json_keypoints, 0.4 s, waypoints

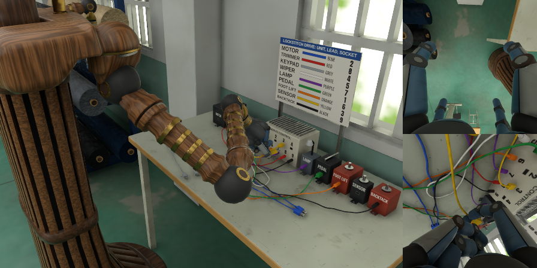R 643 -381 918, 47 -33 -82, 66 -48 57, 0, tips 0 33 124, 9 0 164, -1 -29 69, -9 0 164. L 400 650 1162, 0 0 -100, 67 -74 0, 195, tips 0 110 179, 110 0 179, 0 -110 179, -110 0 179. Base. Camera -351 -1149 1640, 57 69 -45, 77 -64 -2
{"right": {"points": [587.3, -340.7, 1015.8, 636.9, -375.9, 911.8, 650.1, -385.6, 923.3], "thumb": [0.0, 32.9, 124.3], "index": [9.2, -0.3, 163.7], "middle": [-0.7, -28.8, 68.5], "ring": [-9.0, 0.0, 163.7]}, "left": {"points": [399.3, 650.4, 1281.9, 471.8, 570.1, 1162.4, 327.2, 729.7, 1161.4], "thumb": [0.0, 109.7, 178.8], "index": [109.8, 0.0, 178.8], "middle": [0.0, -109.7, 178.9], "ring": [-109.8, 0.0, 178.8]}, "base": [0.0, 0.0, 0.000]}

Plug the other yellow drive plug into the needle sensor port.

{"right": {"points": [598.8, -427.0, 997.5, 633.1, -473.9, 892.0, 642.9, -487.3, 903.1], "thumb": [0.0, 33.5, 123.0], "index": [-4.3, -0.1, 152.6], "middle": [0.6, -25.8, 59.1], "ring": [4.4, -0.1, 152.6]}, "left": {"points": [399.5, 650.0, 1281.7, 471.9, 569.6, 1162.2, 327.3, 729.3, 1161.3]}}
